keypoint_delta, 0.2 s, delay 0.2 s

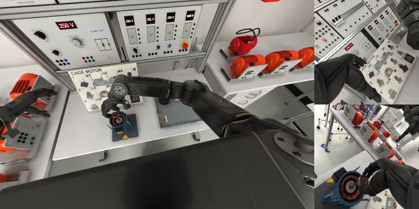R -227 505 232, 1 100 0, -93 1 -38, 26, tips 13 19 104, 20 57 105, 5 57 105, -8 35 47, -18 35 43. L -449 383 224, 10 91 41, -20 42 -88, 81, tips 13 10 103, 18 -89 104, 3 -90 105, -11 -90 102, -24 -88 86. Base. Camera 720, 0 87 50, 100 0 0

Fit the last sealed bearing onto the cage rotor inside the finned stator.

R502506499487499495514499506t501512497i499495499m500494498r500501500l500500500 Lt500500500 B500500500
